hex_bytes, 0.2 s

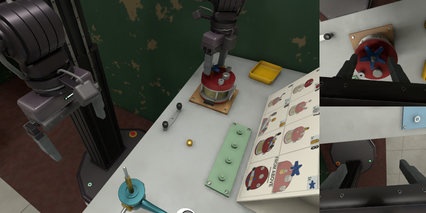R -171 311 250, 0 100 0, -51 0 -86, 110. L 168 363 554, 0 100 0, 75 0 66, 63. Base. Camera 489, -2 70 72, 100 3 0

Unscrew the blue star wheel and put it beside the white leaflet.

8008008008008008000008038047FD8087E8817CB1800800800
